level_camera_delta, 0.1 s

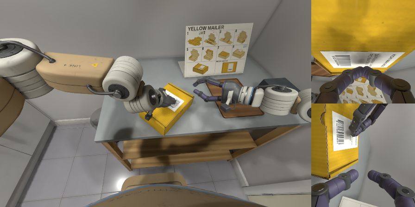R 166 343 348, -76 34 56, -25 -94 23, 14, tips 0 -15 146, 0 15 146. L 56 392 343, 40 67 62, -82 -4 57, 0, tips 0 5 145, 0 -4 146. Base. Head -5 52. Camera 1304, 0 79 62, 100 0 0

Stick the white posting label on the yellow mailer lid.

R514489532500500500501t500500500i500500500 L503511500500500500500t500475485i500537473 B500500500
